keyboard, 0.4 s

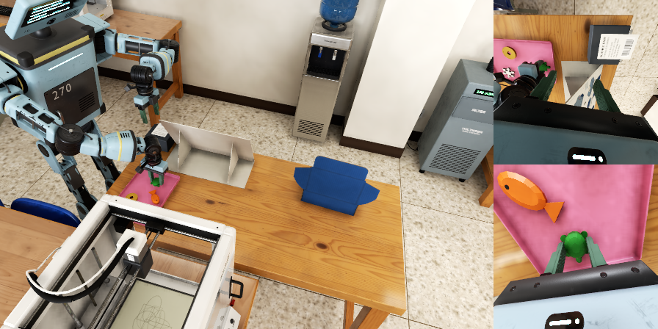R -345 1202 1124, -1 100 -1, -93 0 36, 39. L -378 972 1305, 6 100 -5, 48 1 88, 70. Base. Camera 1219, 4 69 72, 100 -6 0

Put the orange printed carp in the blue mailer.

R> a1 r46 s1 x3
